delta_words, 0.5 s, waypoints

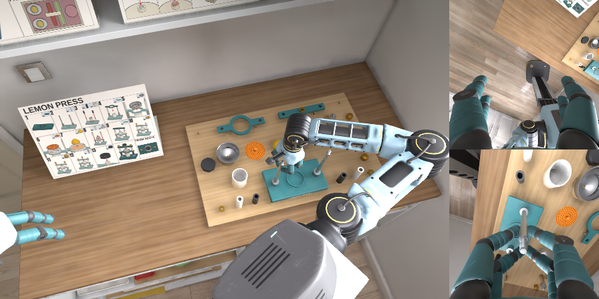R 200 1000 466, 1 100 0, -56 0 83, 6, tips 18 -11 130, 19 11 130, -19 7 129, -19 -4 128. L -346 579 104, 0 100 0, 72 0 69, 112, tips 19 66 131, 19 -66 131, -19 -66 131, -19 66 131. Base. Camera 2047, 0 89 46, 100 0 0

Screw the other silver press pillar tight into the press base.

R left 3 near 24 cw 80 close 6t500515493i500478488m500482490r500517490 L right 0 tipaway 0 B500500500
